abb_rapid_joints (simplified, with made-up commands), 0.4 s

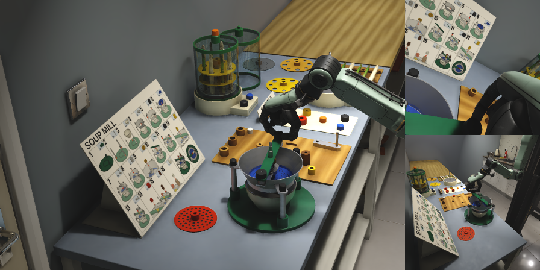R joints -8 0 117 -13 -81 20, 563 34 167, 3 0 -100, 97 -25 3, 10, tips 22 36 129, 24 75 130, 8 54 76, -14 51 68. Torso joints 826. Base. Camera -66 1457 1059, 46 -74 -49, -87 -50 -6
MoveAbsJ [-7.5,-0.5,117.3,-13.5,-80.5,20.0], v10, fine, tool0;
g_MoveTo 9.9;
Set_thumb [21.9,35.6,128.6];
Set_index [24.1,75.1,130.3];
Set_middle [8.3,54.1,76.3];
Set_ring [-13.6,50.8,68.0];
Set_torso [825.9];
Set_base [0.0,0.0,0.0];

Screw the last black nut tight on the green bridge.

MoveAbsJ [-16.8,4.2,111.7,-33.4,-94.1,52.7], v200, fine, tool0;
g_MoveTo 0.0;
Set_thumb [23.9,45.9,124.8];
Set_index [25.7,65.2,125.8];
Set_middle [8.3,54.1,76.2];
Set_ring [-13.6,50.3,68.7];
Set_base [-0.1,0.0,0.0];
